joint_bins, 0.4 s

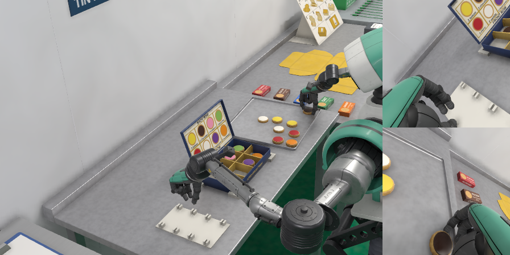R joints 93 98 -104 112 -127 48 -125, 444 -495 18, 0 0 -100, 91 -42 0, 27, tips 15 17 124, 16 74 125, 6 44 72, -10 40 64, -21 39 58. L joints 38 87 -28 112 88 -57 2, 485 360 130, 0 -1 -100, -93 36 -1, 14, tips 15 -32 124, 23 -62 126, 7 -61 125, -10 -40 66, -21 -39 59. Torso joints 253. Base. Camera -230 1365 1089, 49 -71 -50, -84 -53 -7

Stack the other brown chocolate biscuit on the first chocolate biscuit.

131 131 136 135 134 139 124 29 128 129 128 128 127 128 128 128 124 128 128 127 129 129 127 127 130 128 128 130 130 127 37 128 128 128 128 128 128 128 128 128 128 128 128 128 128 128 128 128 128 128
